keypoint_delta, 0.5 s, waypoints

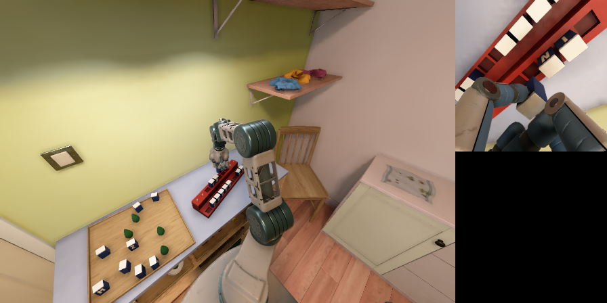R -48 617 640, -3 99 15, -84 -10 53, 19, tips 0 -18 158, -23 0 98, 0 20 159, -21 0 125. Base. Camera 1576, 0 62 78, 100 0 0

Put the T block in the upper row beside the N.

R502512498484499510508501495t500507497i500500500m500489495r500500500 B500500500
